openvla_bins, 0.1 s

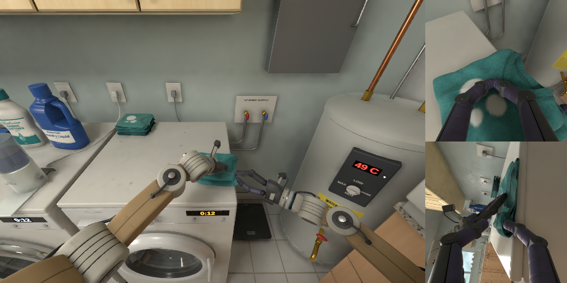R 98 127 606, -82 -31 48, 10 74 66, 24, tips 0 -21 146, 0 20 147. L 30 90 684, 34 9 94, 88 32 -35, 0, tips 0 2 146, 0 -8 148. Base. Head -3 36. Camera 493, 0 -81 -58

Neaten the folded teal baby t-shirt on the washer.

129 129 128 128 128 128 49 128 128 128 128 129 128 128 128 128 128 128 128 0 128 128 128 128 128 128 128 128 128 128 128
